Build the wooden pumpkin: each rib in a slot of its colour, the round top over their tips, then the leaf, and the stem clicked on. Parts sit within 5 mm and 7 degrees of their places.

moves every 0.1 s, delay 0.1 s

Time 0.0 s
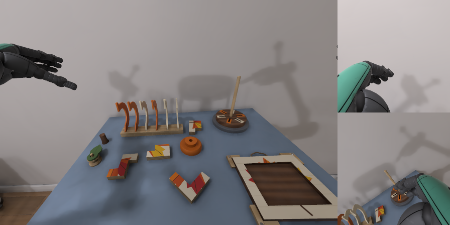C531 R561504291429547552563510577096t515488623i521606624m504606625r487607622l472604602e622546215 L432510329545553572562539432096t515512623i521394624m504394625r487393622l472396602e385568258 E515513

hold
E498510
E494531
E490553
E489561
E491548
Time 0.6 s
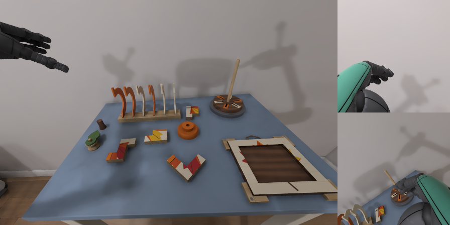C539 R560501294428547550561510578096t515488623i521606624m504606625r487607622l472604602e623543220 L430507329543553573564539434096t515512623i521394624m504394625r487393622l472396602e384565256 E513521

hold
hold
hold
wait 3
R500499500 L500499500
R500494498e502490491 L500494498e504499504
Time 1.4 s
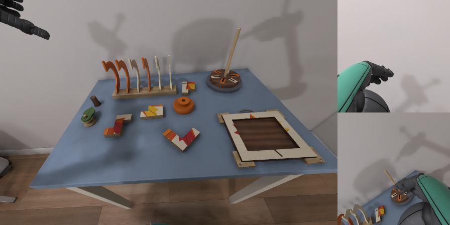C547 R558498297426547548559510580096t515488623i521606624m504606625r487607622l472604602e623540225 L427505329542553574565539435096t515512623i521394624m504394625r487393622l472396602e384562255 E512528

R499485497501500500500e504475479 L499484497501500500500e510495507
R500476496e503466476 L499476496e513488507
R500475497e501466480 L499475497e514485506
R500480500e500469482 L500480500e516488505
R501489504e500476484 L501488503e518495504
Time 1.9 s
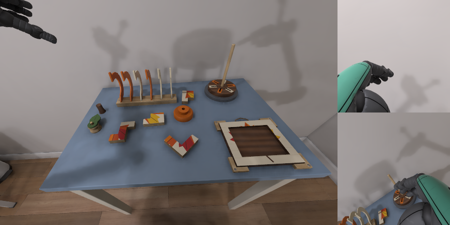C544 R559499301427547549559509580096t515488623i521606624m504606625r487607622l472604602e625538221 L428505332542552574565540435096t515512623i521394624m504394625r487393622l472396602e389567263 E512528

R501498505499500500500e500488490 L501498504499500500500e516503505
L501503503e509505505
Le502502503
hold
R500498498
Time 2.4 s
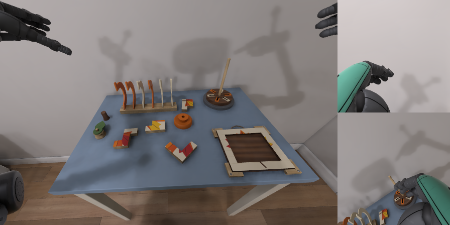C542 R560503305427548549560511580096t515488623i521606624m504606625r487607622l472604602e625538219 L429510337542553574565539435096t515512623i521394624m504394625r487393622l472396602e396573268 E512528

R500499498
R499499499500500501500
R496499499499499502500
R492499498498497504500e501499499
R488499496498495507500e500498498
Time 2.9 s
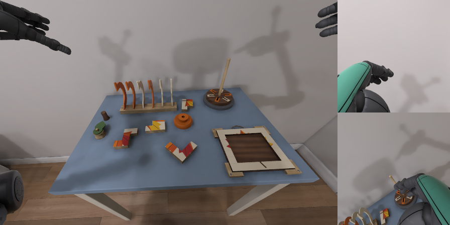C542 R559503304425546547558512580096t515488623i521606624m504606625r487607622l472604602e625538219 L429510337542553574565539435096t515512623i521394624m504394625r487393622l472396602e396573268 E512528

R485497494497494510500e500499499
R482496492495493513500e500499499
R479495491494492516500e500497498
R477493489492491518500e501497497
R476490486491491520500e500497499
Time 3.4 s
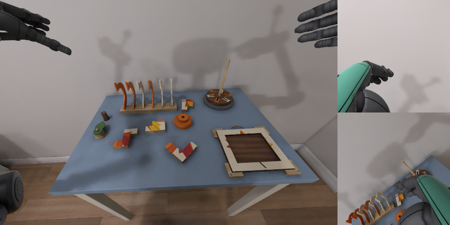C542 R549501300411530534543531585096t515488623i521606624m504606625r487607622l472604602e625537218 L429510337542553574565539435096t515512623i521394624m504394625r487393622l472396602e396573268 E512528

R476486485489490523500e501498497
R476483484487490526500e501497496
R478478483485490529500e501496495
R481475483482490531500e501497496
R486471485480490533500e501498496
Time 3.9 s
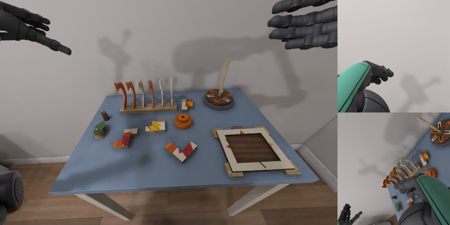C542 R536492292401495515509559580096t515488623i521606624m504606625r487607622l472604602e626535217 L429510337542553574565539435096t515512623i521394624m504394625r487393622l472396602e396573268 E512528

R492466488478491535500e500497497
R498464492475491537500e500496496
R503464497472491538500e501496495
R510464503470492539500e501496494
R517466509468493539500e501497494
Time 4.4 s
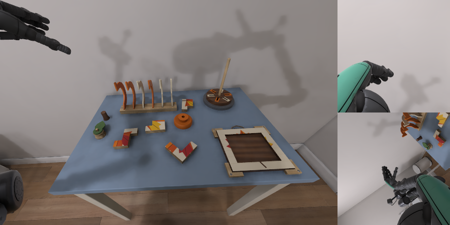C542 R534470286426435517445573540096t515488623i521606624m504606625r487607622l472604602e626533214 L429510336542553574565539435096t515512623i521394624m504394625r487393622l472396602e396573268 E512528

R523470515466494539500e501497494
R528476521465494540500e500497496
R533483525464495540500e500498495
R536489527466496538500e500498494
R538494527469498535500e501497492
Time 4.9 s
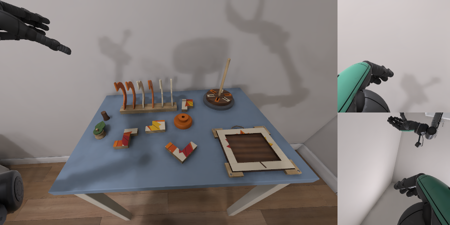C542 R551456298478424561403525496096t515488623i521606624m504606625r487607622l472604602e626531211 L429510336542553574565539435096t515512623i521394624m504394625r487393622l472396602e396573268 E512528

R539498525472501532500e500497493
R538502521474503529500
R536506518476503526500
R532510515477503523500e499498492 L500499500
R528516513476502521500e500498493
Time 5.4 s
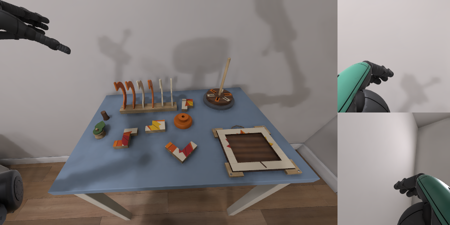C542 R572458311514461591406467500096t515488623i521606624m504606625r487607622l472604602e626529206 L429509336542553574565539435096t515512623i521394624m504394625r487393622l472396602e396573269 E512528

R524525512473501520500e500497491
R522534509471502520500e499496488
R518546505467503519500
R515556500464503517500
R511560494463503516500
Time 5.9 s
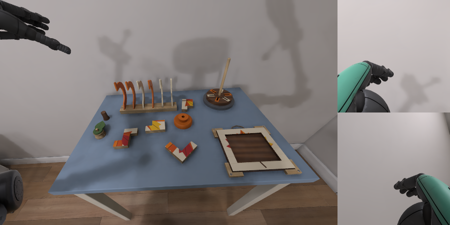C542 R585480317522520595423443530096t515488623i521606624m504606625r487607622l472604602e625527200 L429509337542553574565539435096t515512623i521394624m504394625r487393622l472396602e396573269 E512528

R508559487464503515500e496494485
R504554481467503513500e496492485
R501547477470503510500e497493487
R500540476473503508500e497494491
R499532477476502507500
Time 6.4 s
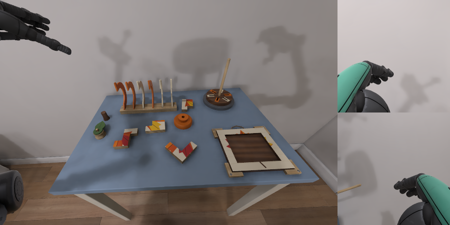C542 R587511307515576564439456566096t515488623i521606624m504606625r487607622l472604602e624524192 L429510337542553574565539435096t515512623i521394624m504394625r487393622l472396602e396573269 E512528

R498527479480502506500
R498520481484501505500
R498515484487501504500
R498510488491501503500
R499506493495500502500
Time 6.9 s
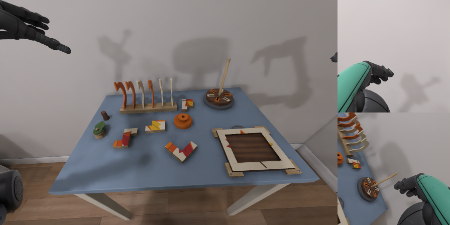C542 R586523297508592538444473578096t515488623i521606624m504606625r487607622l472604602e623522190 L429509337542553574565539435096t515512623i521394624m504394625r487393622l472396602e396573269 E512528

hold
R500500500499500500500
R500499500
hold
hold
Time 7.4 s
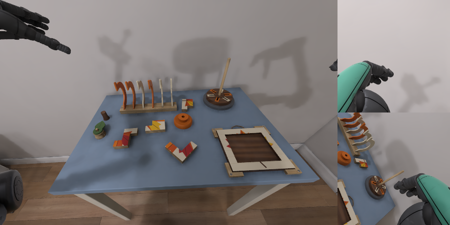C542 R586525294507594533444476580096t515488623i521606624m504606625r487607622l472604602e623522190 L429509337542553574565539435096t515512623i521394624m504394625r487393622l472396602e396573268 E512528

hold
B501500500
B506499500
B514497501
B522496502
B528495502
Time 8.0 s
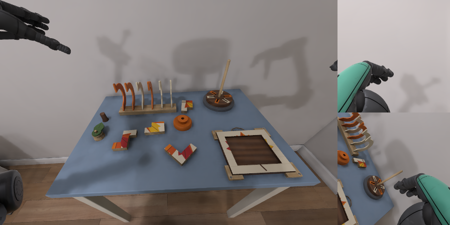C542 R586525295507594534444476579096t515488623i521606624m504606625r487607622l472604602e623522190 L429509337542553574565540435096t515512623i521394624m504394625r487393622l472396602e396573269 E512528

B533495502
B536494503
B538493503
B539493503
B539494503
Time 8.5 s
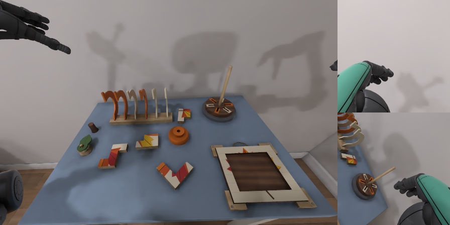C542 R586525295507594533444476580096t515488623i521606624m504606625r487607622l472604602e622522187 L429509337542553574565539435096t515512623i521394624m504394625r487393622l472396602e395573267 E512528

B536494503
B531494502
B525495502
B519497501
B512498501
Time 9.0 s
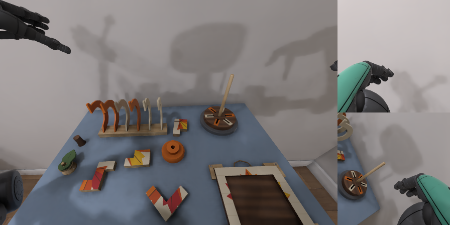C542 R586525294507594533445476580096t515488623i521606624m504606625r487607622l472604602e622522189 L429509337542553574565539435096t515512623i521394624m504394625r487393622l472396602e395573268 E512528

hold
hold
hold
hold
hold
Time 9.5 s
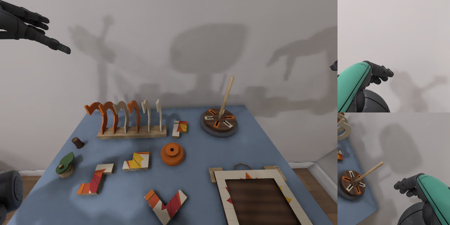C542 R586525295507594534444476580096t515488623i521606624m504606625r487607622l472604602e623522190 L429509337542553574565539435096t515512623i521394624m504394625r487393622l472396602e396573269 E512528

hold
hold
hold
hold
Rr500498500
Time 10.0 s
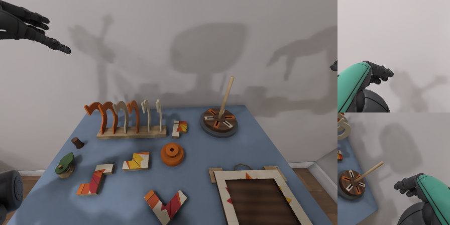C542 R586525295507594533444476580096t515488623i521606624m504606625r487607622l472604602e623522190 L429509337542553574565539435096t515512623i521394624m504394625r487393622l472396602e396573269 E512528

Ri501500500m501500500r500475500l501490505
Ri502500500m502500500r501445484l504460505
Ri502500500r502442458l507438483
Rr502465448l506451456
Rr501490464l503479457
Rl500499478
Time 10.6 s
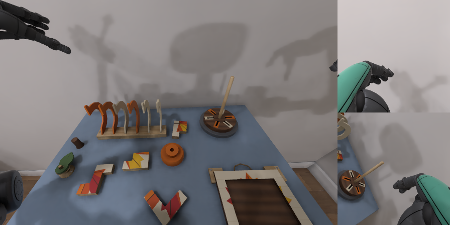C542 R586525295507594533444476580096t515488623i523606624m506606625r489540574l479538574e623522190 L429509337542553574565539435096t515512623i521394624m504394625r487393622l472396602e396573268 E512528

Rl500500495
Rl500500498
Lr500503501
Rl501500498 Li501500500m501500500r500525500l501510505
Rl501500498 Li502500500m502500500r501555484l504540505
Li502500500r502557458l507562483
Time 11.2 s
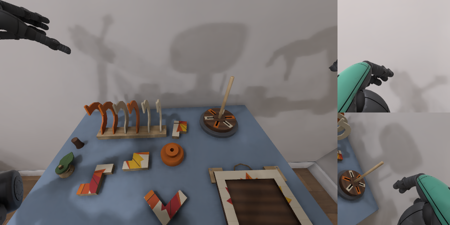C542 R586525295507594533444476580096t515488623i523606624m506606625r490540567l479538561e623522190 L429509337542553574565539435096t515512623i522395624m505394625r487412622l473403606e396573268 E512528

Lr502535448l506549456
Lr501511468l503521457
Ll500501479
Lr501500498l500500495
R498500500t500503501i500494501m500497500 Lr501500498l500500498
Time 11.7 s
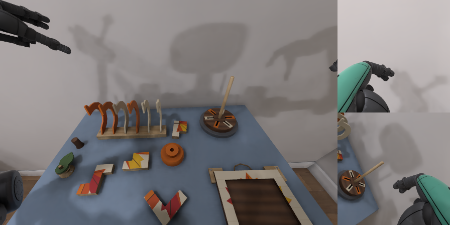C542 R586525295507594533444476580096t515488623i523606624m506606625r490540566l479539560e623522190 L429509337542553574565539435096t515512623i523394624m506394625r490460571l479461564e396573268 E512528

R492502503500498500500t500509501i500488501m500491500 Lr500500498
R482504507499495499500t500512501i500486500m500488500 Lr500500497l500499497
R466508514497490499500t500512500i501488500m500488500 Ll501500498
R452511521497487499500t500511500i501488500m500488500e506541578 Ll500500498
R443513525497485498500t500513500i500487500m500488500e495538586 Ll500500499
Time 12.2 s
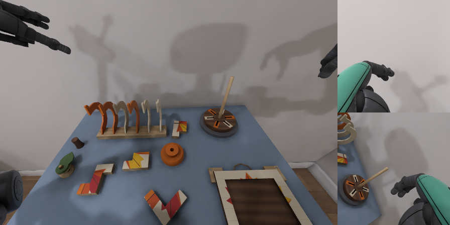C542 R575528299504595531436478574073t515502624i524588625m506592625r490540566l479539560e626534211 L429509337542553574565539435096t515512623i523394624m506394625r490460567l479461560e396573269 E512528

R438513525497485497500t500514500i500488500m501488500e485525581
R435514524497485498500t500512500i500488500m501488500e477516572
R436514524498485498500t500510500i500488500m500488500e472510564
R437515524498485498500t500509500i500495500m500488500e467506558
R437516525498485497500t500510500i500495500m500493500
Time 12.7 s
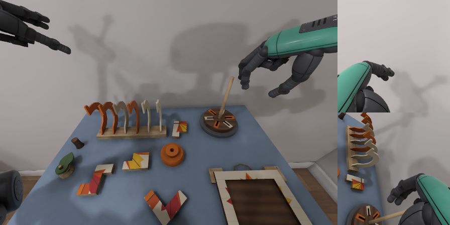C542 R542535312501596526418486555034t515520624i524568625m506572625r490540566l479539560e613542249 L429509336542553574565539435096t515512623i523394624m506394625r490460567l479461560e396573269 E512528

R437515525498485498500t500505500m500495500
R437516524498486498500t500504500i500497500m500496500
R438517524499486498500t500505499i499497499m500497499r500500499l500501499
R438517525499485498500t501519494i499490497m499491496r500500497l500500498
R438517525499484498500t500504499i500498499m500498499r501500500l500500499
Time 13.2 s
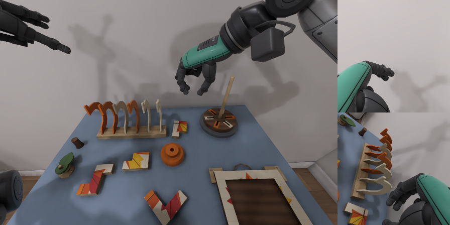C542 R508544326500598521405493531017t515531624i523563625m506564625r490540566l479539560e588542273 L429509336542553574565539435096t515512623i523394624m506394625r490460567l479461560e396573268 E512528

R439517524499484497500t501510497i499495499m500495499r500500499l500500498e445491524
R443516521500485497500t499491503i501506502m500504502r500500501l500500501
R451514518500487498500m500504502r500500501
R466513513500490499500i501505501
R481509509501493500500e480494503
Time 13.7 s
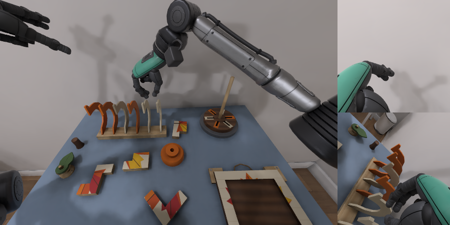C542 R478553337501598518400500505016t515532624i524563625m506563625r490540566l478539559e560538282 L429510337542553574565539435096t515512623i523394624m506394625r490460567l479461560e396573268 E512528

R493504505e494495501
hold
hold
hold
R501506501
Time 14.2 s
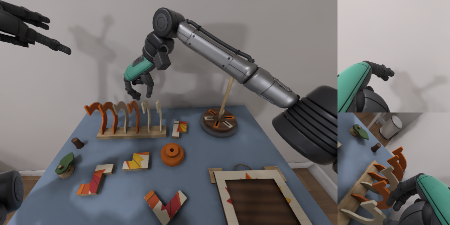C542 R475555339500598520400500500018t515530624i524564625m506564625r490540566l478539560e559537282 L429510337542553574565539435096t515512623i523394624m506394625r490460567l479461560e396573268 E512528

R501513501499500500500
R502518501
R501519500t500503500i500498500m500497500
R501514500t500505500i500496500m500495500
R501507500t500505500i500496500m500495500
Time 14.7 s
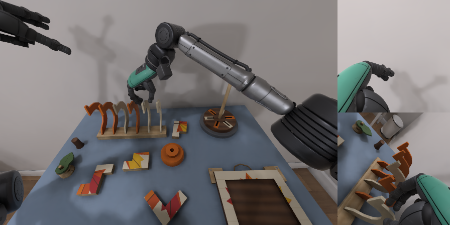C542 R475563339500598519400500500016t515532624i524563625m506562626r490540566l478539560e560541281 L429510337542553574565539435096t515512623i523394624m506394625r490460567l479461560e396573268 E512528

R500502500t500505500i500495500m500495500
Rt500505500i500495500m500495500
Rt500505500i500495500m500494500
Rt500501500i500495500m500499500
R501499500t500500499i500495500m500500499
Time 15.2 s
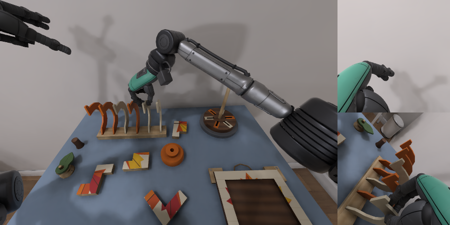C542 R476564339500598519400500500003t515537625i524556626m506555626r490540566l478539560e560542281 L429510337542553574565539435096t515512623i523394624m506394625r490460567l479461560e396573268 E512528

R501496500t502521491i498491496m499489494r500500499l501500499
R500488500t506540478i495483491m498480489r500500497l501500497
R500478500t509551465i493476486m498475484
R500470499t509549466i495475486r500500497l501500497e499480502
R501464499r500500497l501501497e500470502
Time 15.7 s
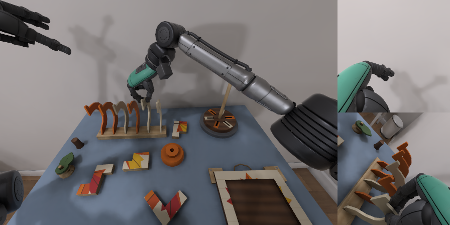C542 R476557339500598519400500500000t516540624i523554625m506553625r490540563l479539557e559537282 L429510337542553574565539435096t515512623i523394624m506394625r490460567l479461560e396573268 E512528

R504453499r500500497e500460500
R508442499t507547467r500500497l500500498e501453496
R515437498500501500500r500500497l500500498e501454494
R522438497e503462492
R532449498
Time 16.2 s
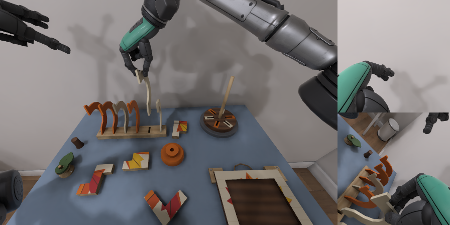C542 R480529338500598519400500501000t516540624i523554625m506554625r491540559l479540553e560514280 L429509336542553574565539435096t515512623i523394624m506394625r490460567l479461560e396573269 E512528

R542464501r500501498l500501499
R552486506500501500500
R558505509500503500500
R559521513500507501500r499502499l500501499
R558530515501510501500
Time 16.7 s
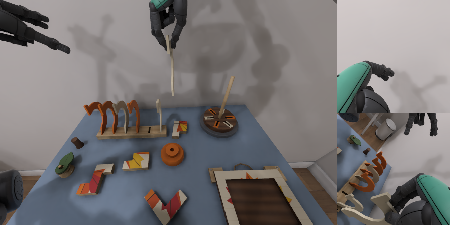C542 R506519340500598520400499504000t515540624i523554625m506554625r491541557l479541552e576516277 L429509336542553574565539435096t515512623i523394624m506394625r490460567l479461560e396573268 E512528

R556537517502513501500
R554538518503515501500
R554537518503517500500
R554535518503518500500e531517481
R552528515503517501500e528513480
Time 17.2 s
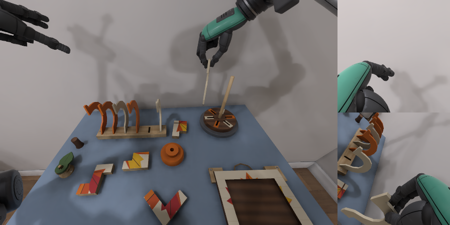C542 R534536349503597523404497528000t515540624i523554625m506554625r490542556l478542551e593527270 L429509336542553574565539435096t515512623i523394624m506394625r490460567l479461560e396573268 E512528

R548521511503515501500e523510482
R536517506502509500500
R522514502t506547468m498475483r500501500
R510511499500501500500
R503507499
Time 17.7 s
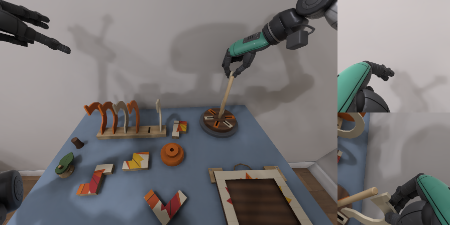C542 R556548354508596525412494547000t515540624i523554625m506554625r490542556l478542551e604533262 L429509337542553574565539435096t515512623i523394624m506394625r490460567l479461560e396573269 E512528

hold
hold
R500500500
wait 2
R499502499500499500500
R499505499500498500500
